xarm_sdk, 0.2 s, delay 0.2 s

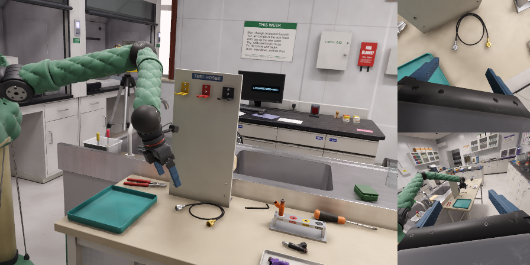R 511 -99 529, 28 96 -7, 96 -27 3, 110. L 676 768 147, -4 39 -92, 97 23 5, 110. Camera 1641 528 559, -92 31 -25, 31 95 7
right.set_servo_cartesian([511.2, -99.2, 528.9, 155.9, -85.4, 98.1])
right.set_gripper_position(850)
left.set_servo_cartesian([675.7, 768.4, 147.2, 176.8, -22.6, 104.3])
left.set_gripper_position(850)

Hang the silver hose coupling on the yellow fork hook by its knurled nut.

right.set_servo_cartesian([510.9, -99.3, 528.7, 154.6, -85.5, 99.4])
left.set_servo_cartesian([667.2, 775.4, 119.9, 178.6, -24.8, 109.6])
